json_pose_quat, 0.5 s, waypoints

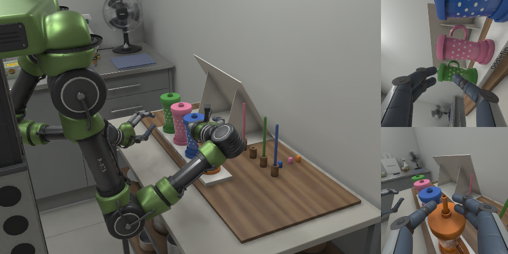R 503 -10 1109, 48 85 -21, 87 -49 -1, 30, tips 0 -23 146, 12 23 146, -12 25 147. L 386 235 1040, 93 34 13, 13 4 -99, 29, tips 0 24 146, 12 -23 147, -12 -23 147. Base. Camera -38 -1155 1698, 35 83 -43, 91 -40 -4
{"right": {"position": [0.503, -0.010, 1.109], "rotation": [0.319, -0.673, -0.391, -0.541], "gripper": 0.030, "thumb": [0.000, -0.023, 0.146], "index": [0.012, 0.023, 0.146], "middle": [-0.012, 0.025, 0.147]}, "left": {"position": [0.386, 0.235, 1.040], "rotation": [0.616, -0.539, 0.377, -0.434], "gripper": 0.029, "thumb": [0.000, 0.024, 0.146], "index": [0.012, -0.023, 0.147], "middle": [-0.012, -0.023, 0.147]}, "base": [0.000, 0.000, 0.000]}

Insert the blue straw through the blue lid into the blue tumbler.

{"right": {"position": [0.541, -0.029, 1.188], "rotation": [0.305, -0.683, -0.374, -0.549], "gripper": 0.034, "thumb": [0.000, -0.027, 0.146], "index": [0.012, 0.025, 0.146], "middle": [-0.012, 0.026, 0.146]}, "left": {"gripper": 0.030}}
